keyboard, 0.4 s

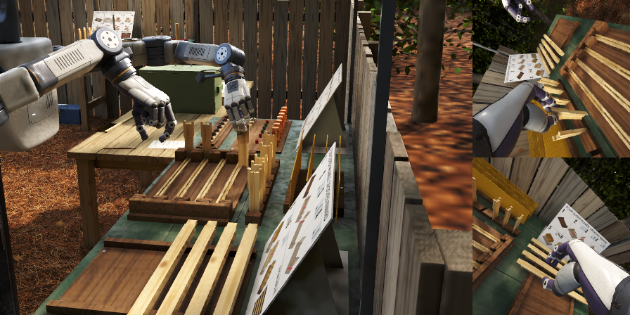R -187 348 1258, 0 100 0, 98 0 -18, 28, tips 15 25 124, 24 68 126, 6 68 125, -10 40 66, -21 39 59. L 17 426 1609, 35 94 -6, 17 0 99, 4, tips 15 -36 124, 24 -55 126, 7 -56 125, -10 -40 61, -21 -38 54. Base. Camera 603, 0 30 95, 100 0 0

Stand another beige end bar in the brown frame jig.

L> a24 f3 w89 k1 e1 l1 x4
